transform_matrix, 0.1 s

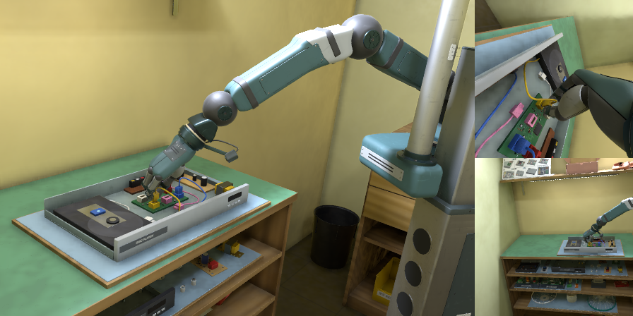R 54 750 57, 41 21 -89, -57 82 -6, 4, tips 15 33 124, 16 60 125, 6 44 68. Base. Camera -882 891 490, 89 -31 -33, -29 -95 10
matrix: -0.717 -0.567 0.407 0.054 -0.529 0.822 0.213 0.750 -0.455 -0.063 -0.888 0.057; gripper: 0.004; thumb: 0.015 0.033 0.124; index: 0.016 0.060 0.125; middle: 0.006 0.044 0.068
base: 0.000 0.000 0.000

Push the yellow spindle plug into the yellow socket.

matrix: -0.716 -0.565 0.410 0.052 -0.527 0.823 0.212 0.751 -0.457 -0.064 -0.887 0.056; gripper: 0.000; thumb: 0.015 0.037 0.123; index: 0.017 0.056 0.124
